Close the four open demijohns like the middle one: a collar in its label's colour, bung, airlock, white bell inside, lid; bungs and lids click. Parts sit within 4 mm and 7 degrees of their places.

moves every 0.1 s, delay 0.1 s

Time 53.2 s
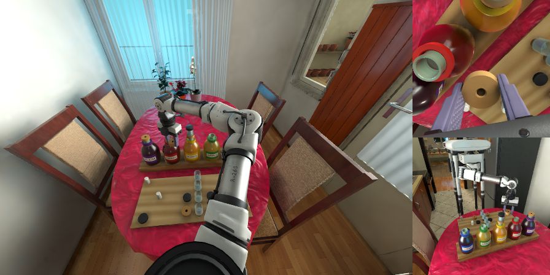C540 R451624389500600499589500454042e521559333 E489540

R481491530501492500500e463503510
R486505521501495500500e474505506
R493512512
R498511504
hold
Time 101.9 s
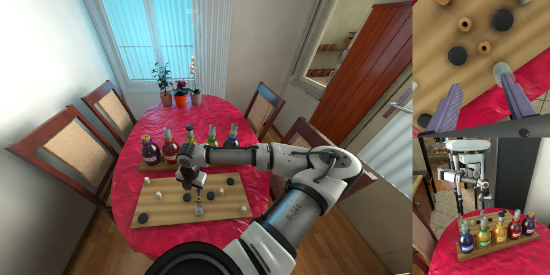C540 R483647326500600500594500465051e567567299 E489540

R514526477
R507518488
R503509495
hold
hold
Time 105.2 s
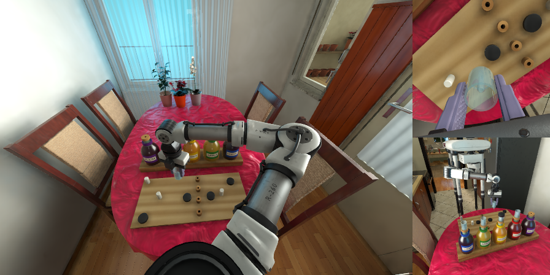C540 R463628345500600499594499465035e548559318 E489540

R466479536e463495522
R465480536e462495520
R465480536e460496519
R465481537500500501500e459497517
R465482537e457498515
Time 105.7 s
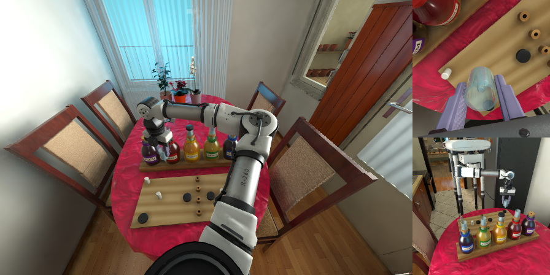C540 R445618364501600500594499465035e528557329 E489540

R465483537e454498513
R465483537
R465485537
R464488537
R465493537
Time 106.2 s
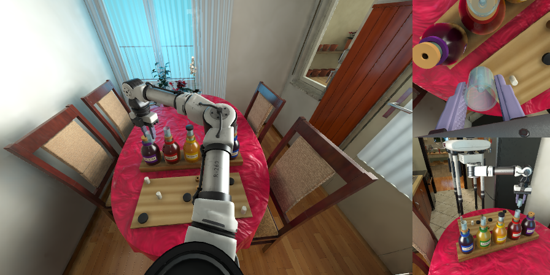C540 R424608386500600499594500465035e496557337 E489540

R467498535
R476506526
R486513516
R495511508
R499504503
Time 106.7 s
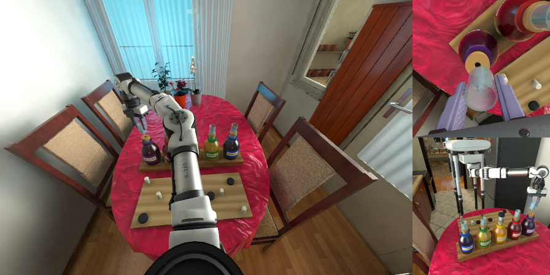C540 R412609399500600500594500465035e476561337 E489540

hold
hold
R500503501e499498500
R500506502
R500509501
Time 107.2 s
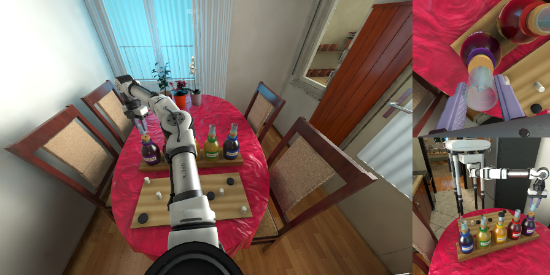C540 R412611400500600500594500465035e475562336 E489540

R500511500
R500512500
R500512501
R500511501
R500509500
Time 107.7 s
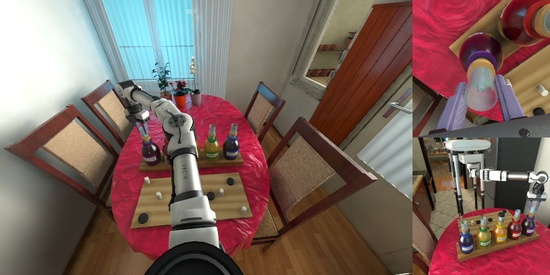C540 R412616400500600500594500465035e476564337 E489540

R500506500
R500502500
hold
hold
R500501500500500500512
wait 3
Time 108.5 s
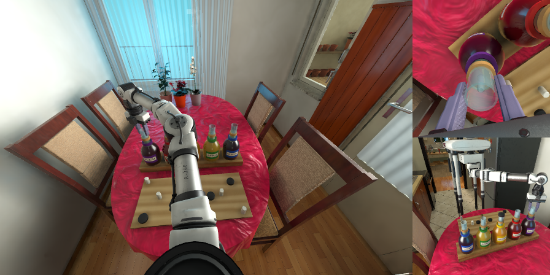C540 R412618400500600500594500465035e477565338 E489540

hold
hold
R500493500
R500481500
R500468498
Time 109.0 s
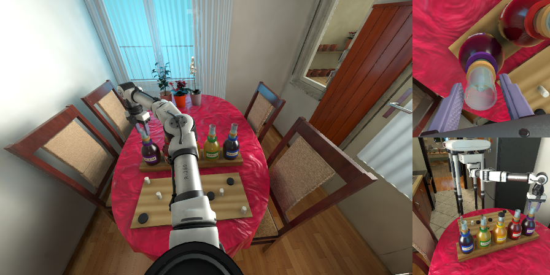C540 R412616400500600500594500465047e477565337 E489540

R500460495e494479495
R500465491e500480496
R500481486e511487498
R501503481e521497503
R502522476e528504505
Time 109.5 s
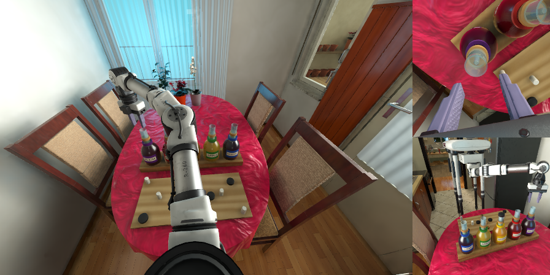C540 R412602395500600501594500465047e477557336 E489540

R502535471499500500490e529509506
R501541470e527513505
R501543470e524514504
R502544470500500500500
R502544471
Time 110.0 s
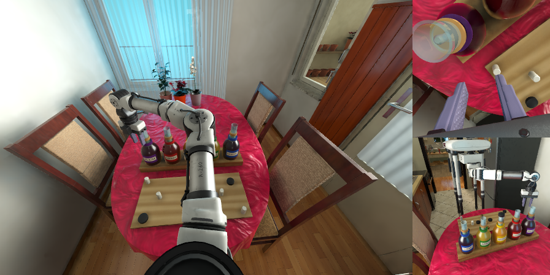C540 R413621380500600500594500465037e491561338 E489540

R501545473
R501546474e511517502
R501547476e507518502
R501548479e504520502
R501549483e501523502
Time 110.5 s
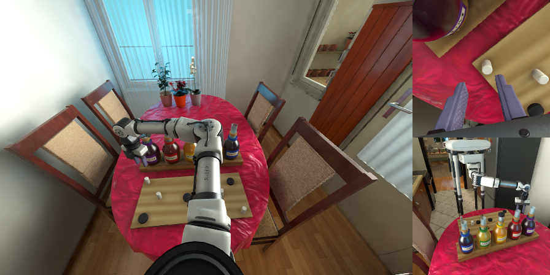C540 R413645366500600500594500465037e498571339 E489540

R501544487e501521501
R501534492e500516502
R500521497
R500508500
hold
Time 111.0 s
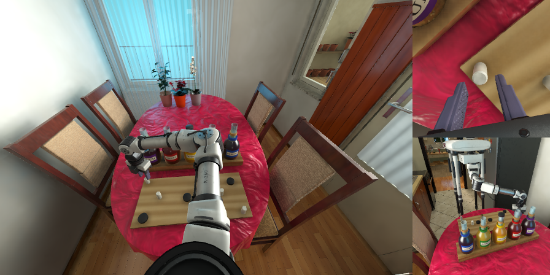C540 R414663361500600500594500465037e498580340 E489540

hold
R500506500
R499511501
R499512501
R500509501
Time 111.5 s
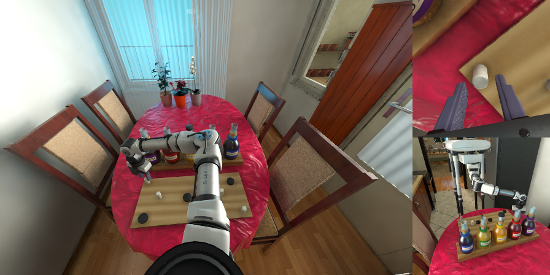C540 R414666361500600499594500465037e497582340 E489540

R500505500
hold
hold
R500500500500500500481
hold
hold
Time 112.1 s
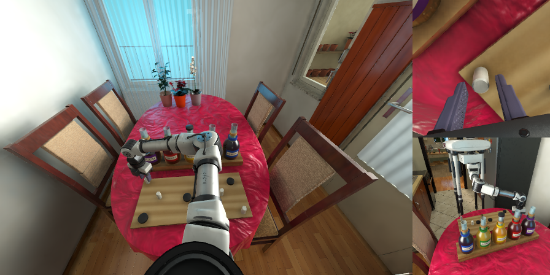C540 R414667361500600500594500465037e497583340 E489540

hold
R500498500
R500486500
R500471500500500500496
R500456501e505474499
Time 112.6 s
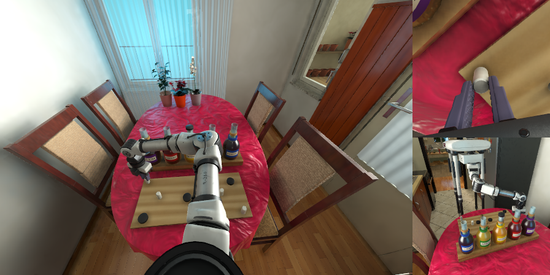C540 R413664361500600500594500465021e498580340 E489540

R500447502e505468498
R500443504e504469497
R500443505500500500500e501473497
R499443508e500473496
R499444511e496474496
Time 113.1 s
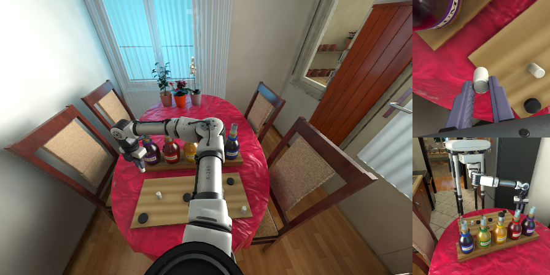C540 R414639363500600500594500465021e500568339 E489540

R499445515e493477496
R499448521e489480496
R499453529e485483496
R498459537e477487497
R498464543500500500500e471491497
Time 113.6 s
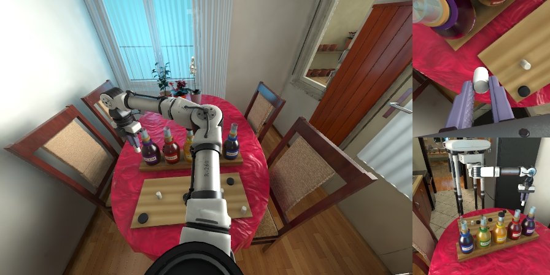C540 R413611373500600500594500465021e495557337 E489540

R498469545e464494497
R498477545e459498496
R498487540e457502495
R499502528
R499512516
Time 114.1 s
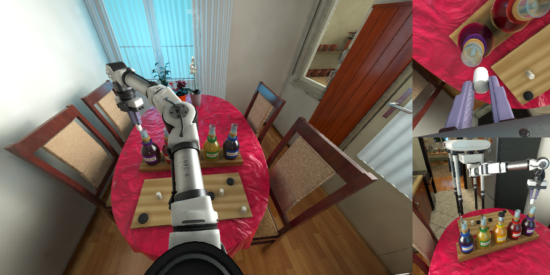C540 R412597395500600499594500465021e476555335 E489540

R500511508
R500505503
hold
hold
hold
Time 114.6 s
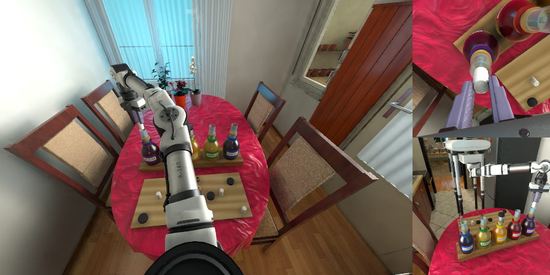C540 R412600400500600500594500465021e472557335 E489540

hold
R500503500
R500507501
R500511501
R500514501
R500516500
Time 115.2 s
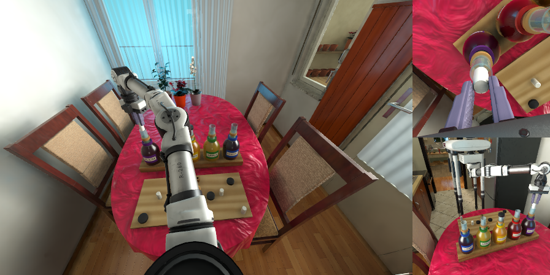C540 R411603400500600500594500465021e473558335 E489540

R500517500
R500514500
R500511500
hold
R500502500
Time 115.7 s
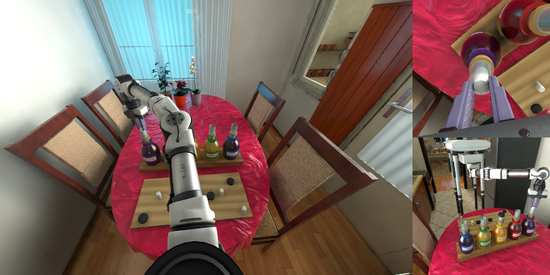C540 R412610400500600500594500465021e475562336 E489540

hold
hold
R500500500500500500510
hold
hold
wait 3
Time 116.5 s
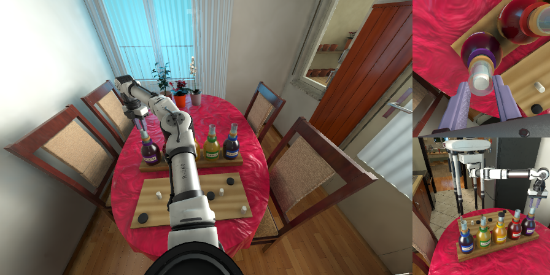C540 R412610400500600500594500465031e475562337 E489540

R502496495
R504488487e517488500
R509484475
R514485462
R517496454500500500506e550488499
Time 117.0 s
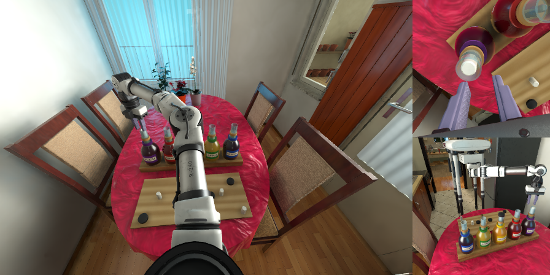C540 R414606392500600500594500465031e482558337 E489540

R518511452e548494498
R518526454e543502498
R517536458e537509498
R516541462e531512498
R515544464e526515499
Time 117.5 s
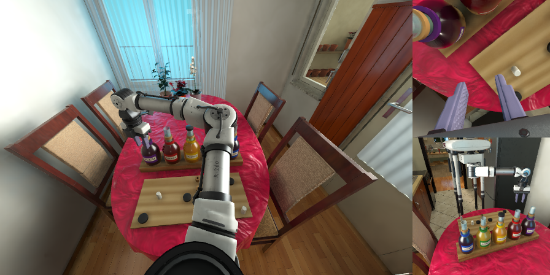C540 R423616369500600501594500465037e506556336 E489540

R514544466e523516499
R514546467e519517499
R513547469e516518499
R513548470e515518499
R513548471500500500500
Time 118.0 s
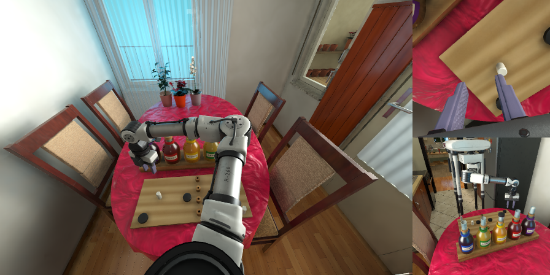C540 R430640351500600500594500465037e517565335 E489540

R512548472
R509543477
R507535485e503515500
R504523493
R501510497
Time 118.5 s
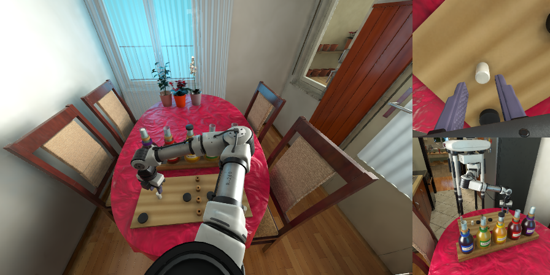C540 R436661339500600500594500465037e522574335 E489540

hold
hold
hold
R500506500
R500511500
R500512500
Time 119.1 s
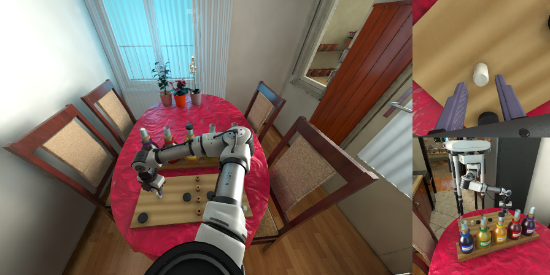C540 R436663339500600500594500465037e521576335 E489540

R500509501
hold
hold
R500500500
R500500500500500500481
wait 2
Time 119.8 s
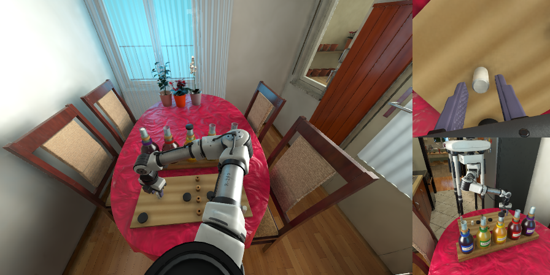C540 R436666339500600500594500465037e521578335 E489540

hold
hold
hold
R501494503
R501482508500500500496
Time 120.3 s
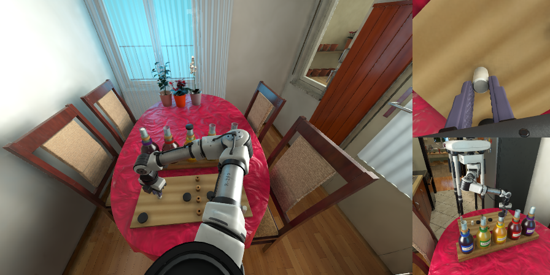C540 R436666339500600500594500465021e521578335 E489540

R502469515e502483498
R502460522e503477497
R503455526e503477496
R504454528e504478495
R504453528e501480496
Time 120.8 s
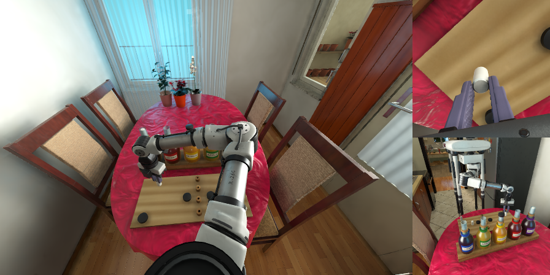C540 R437648349500600500594500465021e523569334 E489540

R504453529e500479496
R503454529
R503454529
R503455529
R504455530e491482498
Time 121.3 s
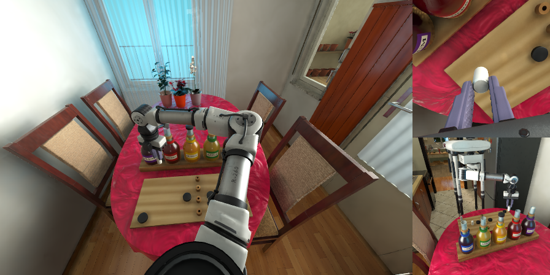C540 R439624365500600500594500465021e523560332 E489540

R504457532e488483499
R504458534e485485500
R504461537e481489502
R505464540e476491504
R504473543500500500500e472497506
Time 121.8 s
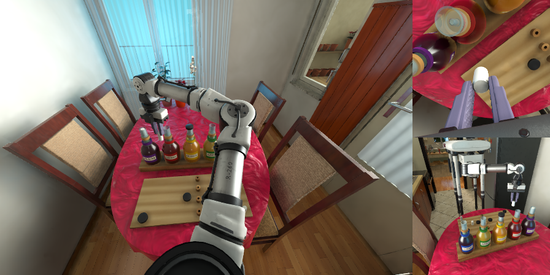C540 R441602383500600500594500465021e516552332 E489540

R504484545e468501507
R504498539e472505507
R503509526
R501512513
R501508505
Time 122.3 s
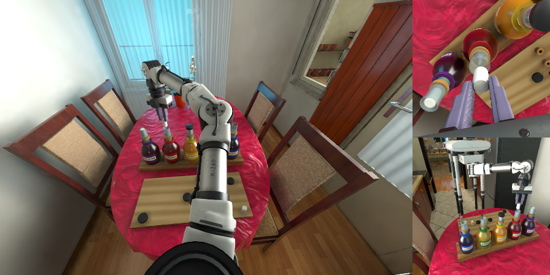C540 R443598401500600500594500465021e503553335 E489540

hold
hold
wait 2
R499503500
R499507501
R500511501
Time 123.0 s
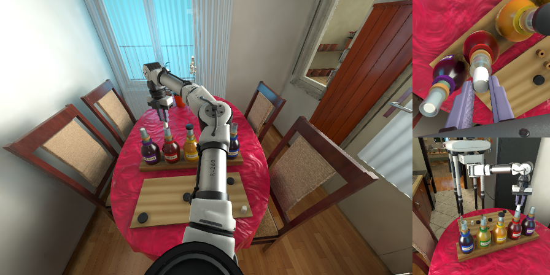C540 R442600402500600500594500465021e502555336 E489540

R500514501
R500516500
R500517500
R500514500
R500510500
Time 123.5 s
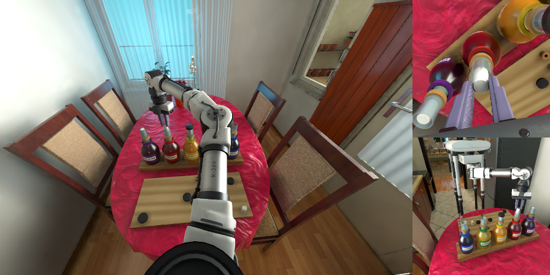C540 R442607402500600500594500465021e503558337 E489540

R500506500
hold
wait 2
R500499500500500500510
hold
R500500500
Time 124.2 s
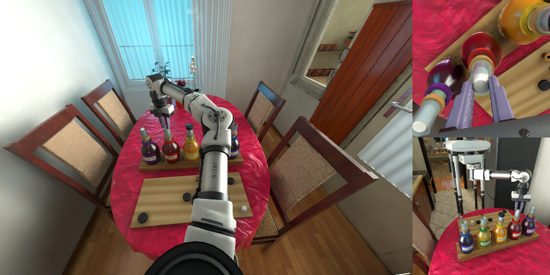C540 R442609402500600500594500465021e504559337 E489540

hold
R504497496e505494498
R511490490
R521485481
R531484472
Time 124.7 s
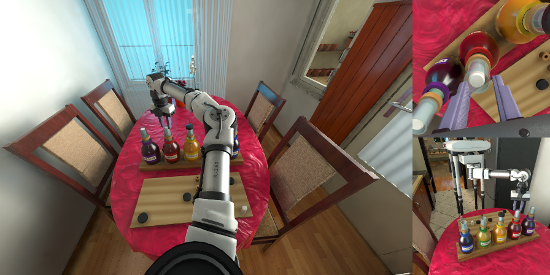C540 R444608400500600500594500465031e507557336 E489540

R538491466500500500506e551489482
R541500464e553491478
R541510464e551496476
R540519466e547503476
R539525468e544508475
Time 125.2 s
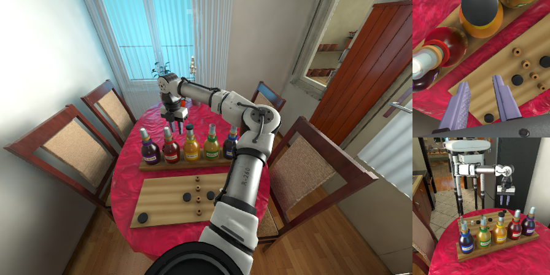C540 R463605384500600501594501465036e532553326 E489540

R539529470499500499500e541511475
R538532472e538512474
R536534473e534512474
R535536474
R535536475
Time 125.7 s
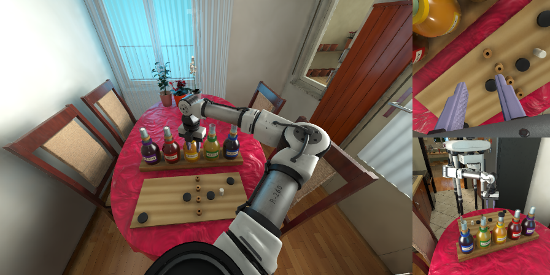C540 R483620368500600500594500465037e554558312 E489540

R535537475
R534538475e526515470
R534538475e524515469
R533538476e522516469
R532540477e519517470
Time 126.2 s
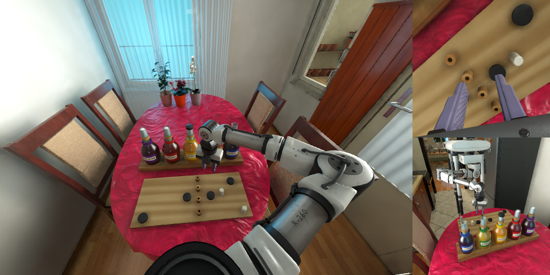C540 R501640354500600500594500465037e568567297 E489540

R531541477e516517471
R526537481e513516475
R517530488e507512486
R509520494e502509495
R504509497
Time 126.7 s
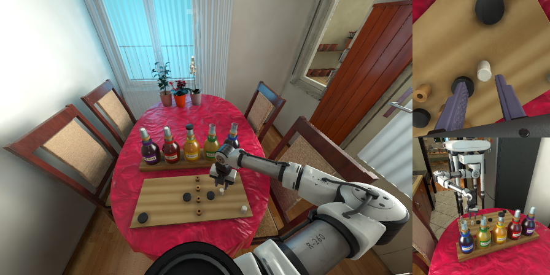C540 R514660344499600500594501465037e576575283 E489540

R501502499
hold
hold
R500506501
R499511502
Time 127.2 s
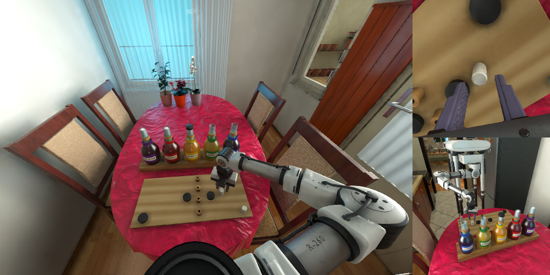C540 R515662343500600500594500465037e577576283 E489540

R499512501
R499509501
R500505500
R500502500
hold
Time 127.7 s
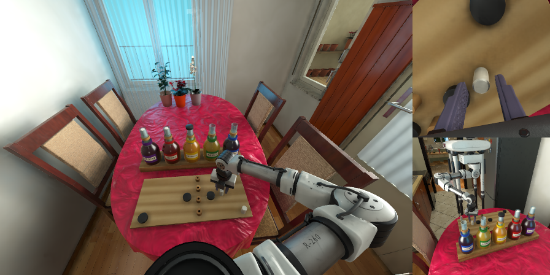C540 R515667344500600500594500465037e576580284 E489540

R500500500500500499481
hold
R500500500500500500500
hold
hold
hold
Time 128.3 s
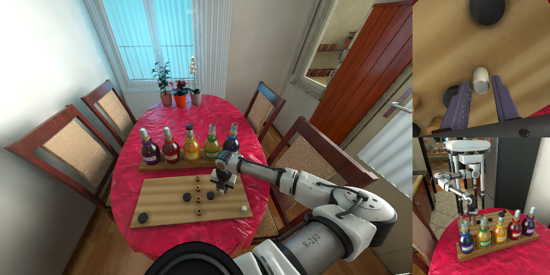C540 R515667344500600500594500465022e576580284 E489540

R500498500
R499486503500500500496
R498472507
R497460515e497478505
R496453521e492475512
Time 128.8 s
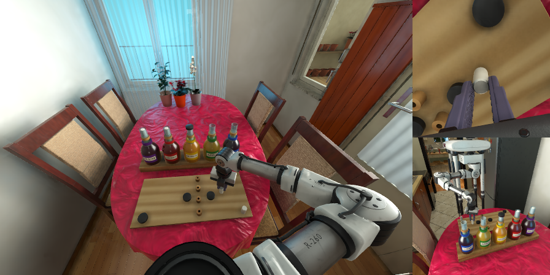C540 R514661345500600500594500465021e576577284 E489540

R495450525e491477514
R494450527e490478515
R495450527e488479516
R494451528e487479516
R494451529e485479517
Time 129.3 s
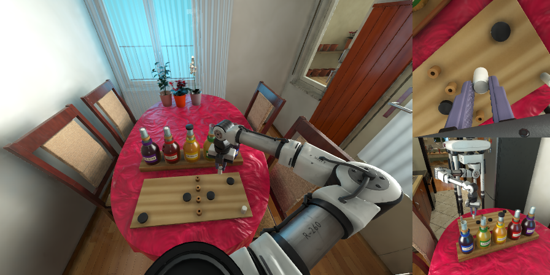C540 R512635358500600500594500465021e571565291 E489540

R494452529e484479517
R494452530e482481519
R494454531e480482520
R494455534500500501500e477484522
R494458536e474485524
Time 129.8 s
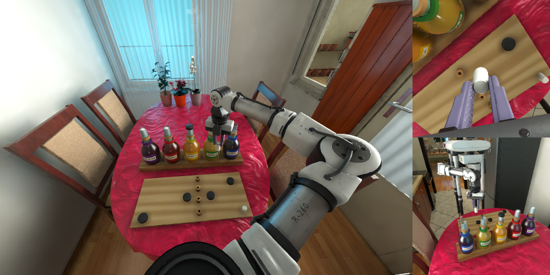C540 R509610374500600500594500465021e562554301 E489540

R493463540e469488528
R492472544e465493531
R492489546e464502533
R493504546e464508532
R495514537
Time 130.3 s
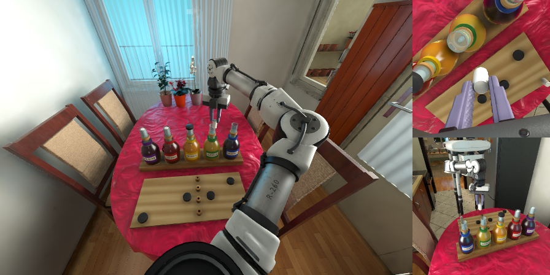C540 R506594396499600499594500465021e545550316 E489540

R496516526
R499512513
R500505505
hold
R500500500
